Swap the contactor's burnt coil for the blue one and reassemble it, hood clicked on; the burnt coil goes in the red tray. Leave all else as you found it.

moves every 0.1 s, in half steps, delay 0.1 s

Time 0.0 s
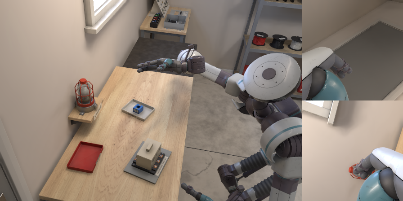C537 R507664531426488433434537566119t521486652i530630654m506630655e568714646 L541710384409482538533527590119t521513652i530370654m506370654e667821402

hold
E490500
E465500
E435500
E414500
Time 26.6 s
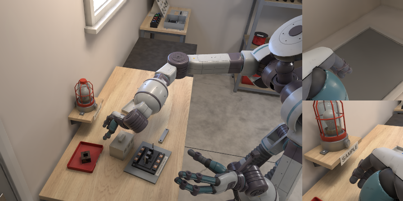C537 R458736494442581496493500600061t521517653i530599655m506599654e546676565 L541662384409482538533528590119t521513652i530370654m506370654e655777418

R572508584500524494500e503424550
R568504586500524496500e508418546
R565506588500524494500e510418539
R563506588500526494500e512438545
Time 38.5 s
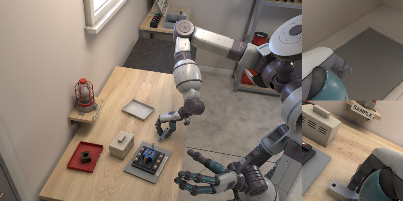C537 R532757514490599494408493539015t522540653i530576654m505576654e554648605 L541663384409482538533528590119t521514652i530370654m506370654e655777419

R496394494t502524492i499483494m501491496
R490396471t502521493i499485495m501492497e516434495
R477414447t502519494i500487495m500493497
R464446420t502518495i500488496
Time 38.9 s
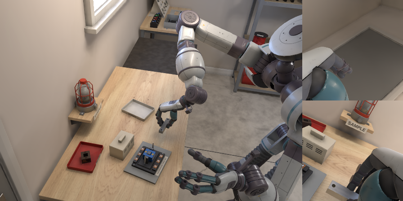C537 R531736511490599494408493539016t522539653i530576655m506576655e558636607 L541662385409482538533528590119t521514652i530370654m506370654e655777419

R457476402t501517495
R456498395t502519494e473506396
R456504395e477508397
R455502397500500502500
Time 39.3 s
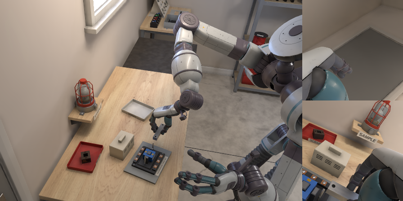C537 R522732491491599495408494540016t522539653i530576654m506576654e554633590 L541663384409482538532528591119t521514652i530370654m506370654e655777419

R459506402
R462500416t502521493i499487495
R473502438
R486502469
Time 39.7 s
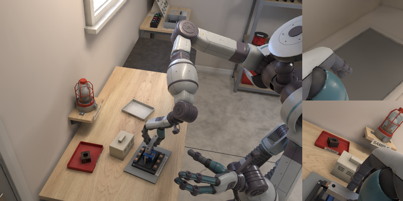C537 R513733472491599496408493540016t522539653i530576654m506576654e550636571 L541663384409482538532527591119t521514652i530370654m506370654e654778418

Rt502522492i500486495m500492497
R500498502t502523492i500485495
Rt502524492i500484495
R500500500
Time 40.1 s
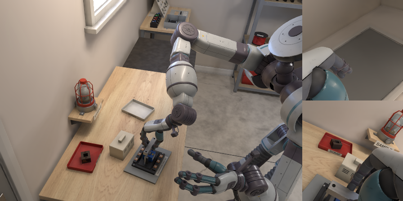C537 R512733469490599495408493540016t522539653i530576654m505576654e550638567 L541662385409482538533528590119t521514652i530370654m506370654e654778418

R496510500
R494520502500498500500t502523492m501492497
R496526502
R498524500t502521493i499486495
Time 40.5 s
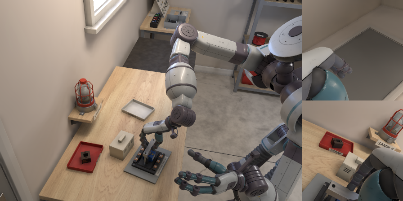C537 R511736469490599495408493539016t522539653i530575655m506576655e550639567 L541663384409482538533528590119t521514652i530370654m506370654e654778418

R502528498
R502530500m500493497
R500520500
R500506500t502520493
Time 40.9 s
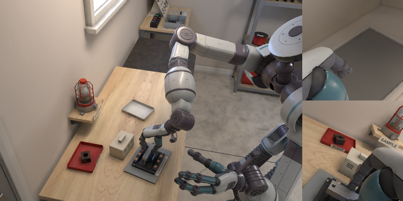C537 R511742469490599495408493539016t522539653i530576655m506576654e549643566 L541663384409482538533528590119t521514652i530370654m506370654e654778418

hold
hold
Rt501516495i500490496m501495498
R500500500t500506499i500497499m500498499
Rt500499500i500501500m500501500
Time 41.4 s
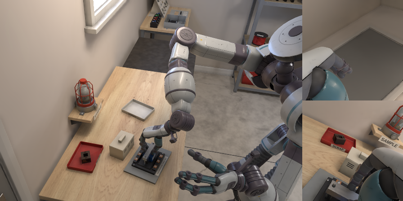C537 R511742469490599495408493539017t522539653i530576654m506576654e548643566 L541663384409482538533528590119t521514652i530370654m506370654e654778418

R500496500
R500476500t500499500i500501500m500501500e504482502
R498452504498500500500e507466512 Le502496502
R491440520494500502500t500498500i500503500m500503500
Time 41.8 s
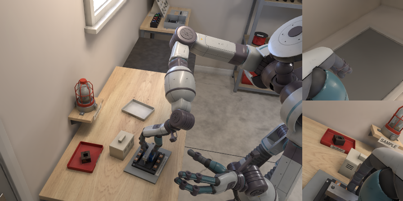C537 R511739469490599495408493539020t521536653i530577655m505577655e549642566 L541663384409482538533528590119t521514652i530370654m506370654e654778418

R480446541486500503500t500494500i500507500m500507500
R466478568478500505500t500491500i500510500m500510500
R451494586470500508500t500489500i500511500m500511500
R447506595468500508500t500488500i500511500m500511500
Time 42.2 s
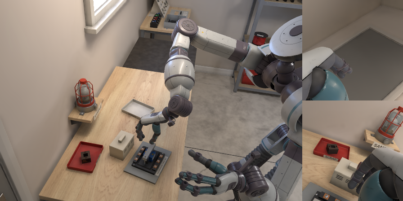C537 R506730478487598483408494539035t521530653i530586655m505586655e551637580 L542663384409482538533528590119t521514652i530370654m506370654e655777418

R449506595468500508500t500488500i500511500m500511500e528534646
R451506592468500508500t500488500i500511500m500511500e535538636
R455506588468500508500t500489500i500511500m500511500e541544628 Le500500500
R462508574474500507500t500489500i500511500m500511500e538542606
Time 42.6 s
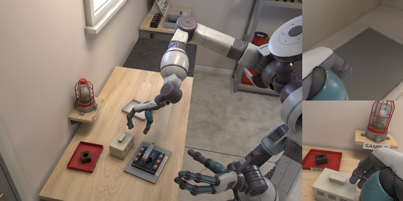C537 R495732497481590461408498540064t521515653i530600655m505600655e556644609 L541663385409482538533528590119t521514652i530370654m506370654e654778418

R469502554480500505500t500489500i500511500m500511500e532528576
R484508529490500503500t500489500i500511500m500511500
R494500508496500502500t500493500
hold
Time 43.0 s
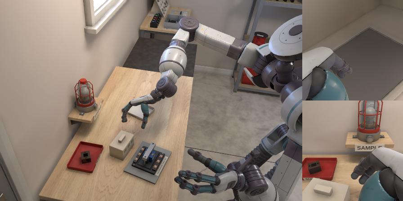C537 R490732507479584451408500540088t521503653i530612655m505612655e562651625 L541662385409482538533528590119t521514652i530370654m506370654e655777418

hold
R485508483
R470516466
R459526450
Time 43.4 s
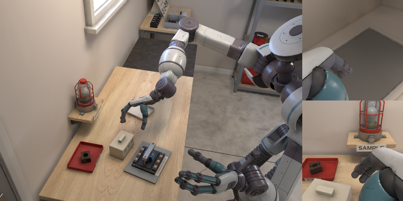C537 R488733505479584450408500540096t521500653i530616655m505616655e562651624 L542662385409482538533528590119t521514652i530370654m506370654e655777418

R453530443
R461534450e471520440
R474538461t500502500i500499500m501498500e477520449
R484540471t500506500i500495500m501495500e482520459
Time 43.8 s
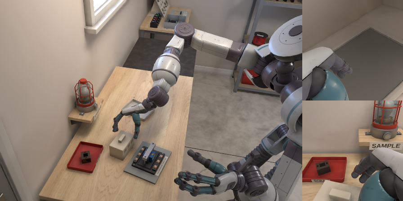C537 R479740494479584451408501540096t521500653i530616655m505616655e555655612 L541663384409482538533527590119t521514652i530370654m506370654e655777418

R489542475t500509500i500492500m500492500e486526467
R489542477t500510500i500490500m500490500
R491538477t500511500i500489500m500489500
R495522486t500501500i500499500m500499500
